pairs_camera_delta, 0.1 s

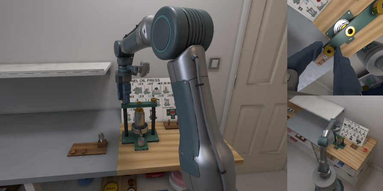R -87 27 748, 0 94 35, 61 28 -75, 37. Base. Camera 515, -1 -94 -35

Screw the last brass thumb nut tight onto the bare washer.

position x=+5 y=-2 z=+6 rotation rx=+0.0 ry=-27.1 rz=-10.5 | base forward=+0 left=+0 turn_left=+0.0
